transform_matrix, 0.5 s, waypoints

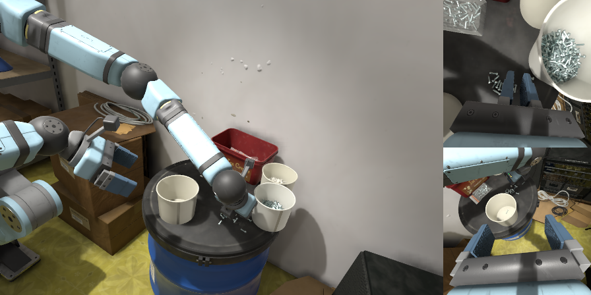R 571 247 691, 58 58 -57, 71 -71 1, 94. L 766 460 541, -2 58 -82, 100 -6 -7, 15. Camera 981 -98 1081, -40 76 -51, 85 52 10
right matrix: 0.399 0.706 0.585 0.571 0.405 -0.708 0.579 0.247 0.823 0.005 -0.568 0.691; gripper: 0.094
left matrix: 0.089 0.996 -0.019 0.766 0.814 -0.062 0.577 0.460 0.573 -0.067 -0.817 0.541; gripper: 0.015

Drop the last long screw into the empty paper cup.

right matrix: 0.400 0.707 0.583 0.571 0.406 -0.707 0.579 0.247 0.822 0.005 -0.570 0.691
left matrix: 0.082 0.996 -0.024 0.769 0.815 -0.053 0.577 0.461 0.573 -0.067 -0.817 0.523
